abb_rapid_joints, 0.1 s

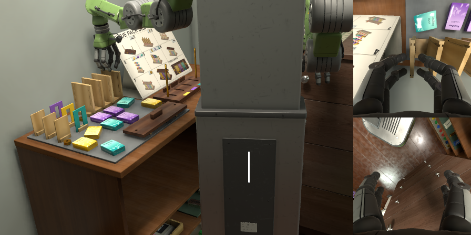R joints 0 -37 59 93 115 154 85, 368 -195 149, 0 0 -100, 87 50 0, 126, tips 18 -74 147, 18 74 147, -18 74 147, -18 -74 147. L joints 49 24 48 25 145 117 71, 455 605 157, 7 -3 -100, -93 36 -7, 22, tips 18 19 146, 18 -19 146, -18 -18 147, -18 18 147. Torso joints 765. Base. Camera -1168 -39 672, 89 20 -41, 19 -98 -7
T_ROB_R: MoveAbsJ [-0.2,-37.0,59.2,92.6,115.2,153.8,85.2], vmax, fine, tool0;
T_ROB_R: g_MoveTo 126.1;
T_ROB_R: Set_thumb [18.4,-73.8,146.7];
T_ROB_R: Set_index [18.4,73.7,146.7];
T_ROB_R: Set_middle [-18.4,73.7,146.7];
T_ROB_R: Set_ring [-18.4,-73.7,146.7];
T_ROB_L: MoveAbsJ [49.2,23.9,48.0,24.5,144.8,117.0,71.1], vmax, fine, tool0;
T_ROB_L: g_MoveTo 21.9;
T_ROB_L: Set_thumb [18.4,19.2,146.2];
T_ROB_L: Set_index [18.4,-18.6,146.4];
T_ROB_L: Set_middle [-18.4,-18.5,146.5];
T_ROB_L: Set_ring [-18.4,18.4,146.5];
Set_torso [765.4];
Set_base [0.0,0.0,0.0];

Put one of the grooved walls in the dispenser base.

T_ROB_R: MoveAbsJ [-0.3,-36.9,59.2,92.5,115.1,153.8,85.3], vmax, fine, tool0;
T_ROB_L: MoveAbsJ [49.0,23.9,47.8,24.7,144.8,116.6,71.4], vmax, fine, tool0;
T_ROB_L: g_MoveTo 21.7;
T_ROB_L: Set_index [18.4,-18.6,146.5];
T_ROB_L: Set_middle [-18.4,-18.8,146.6];
T_ROB_L: Set_ring [-18.4,18.8,146.6];
